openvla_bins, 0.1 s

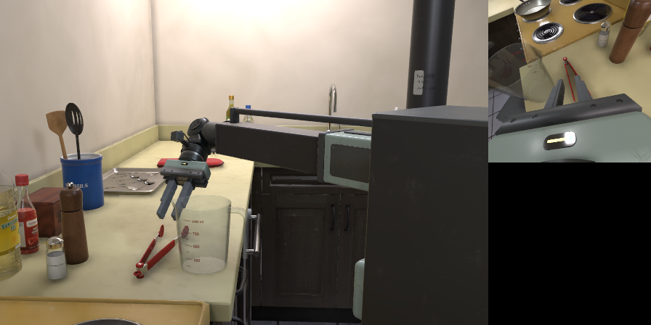R -175 118 1045, -26 76 -60, -94 -7 32, 26. Camera 410, 0 -98 -19

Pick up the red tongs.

128 136 130 128 128 128 61
